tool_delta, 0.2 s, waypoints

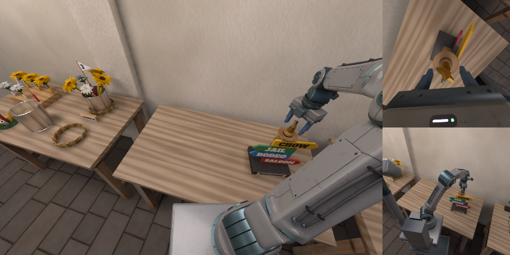R 445 482 438, 1 100 1, 37 1 -93, 66. Base. Camera 804, 0 75 66, 100 0 0

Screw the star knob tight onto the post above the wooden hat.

R500500500501499440500 B500500500
